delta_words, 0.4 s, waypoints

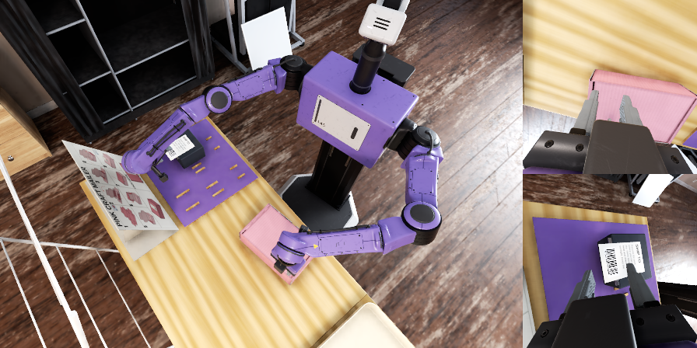R -363 1071 699, 14 74 65, 64 -57 51, 52. L 96 1051 260, 0 100 0, -73 0 68, 36. Base. Camera 2000, 2 87 50, 100 -2 0

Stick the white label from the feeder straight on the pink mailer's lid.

R right 6 down 31 away 25 tipaway 0 L right 0 B500500500
